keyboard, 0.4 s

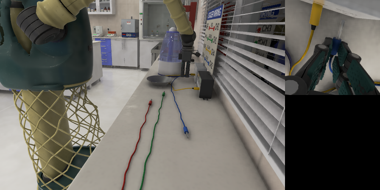R 276 293 1091, 0 100 -1, -21 -1 -98, 13. Base. Camera 1243, 0 38 93, 100 -1 0

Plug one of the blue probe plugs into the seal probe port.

> d10 r1 s2 q1 x13
